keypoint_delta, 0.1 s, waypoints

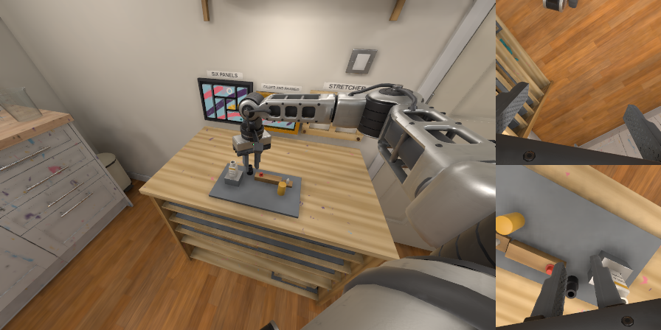R 12 379 434, 0 100 -1, -92 0 -39, 28. L -363 224 14, 0 100 0, -89 0 -45, 110. Base. Head -27 41. Camera 516, 0 65 76, 100 0 0

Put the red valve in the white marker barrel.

R535540549498501505501501499 L500500500 B500500500 E503500
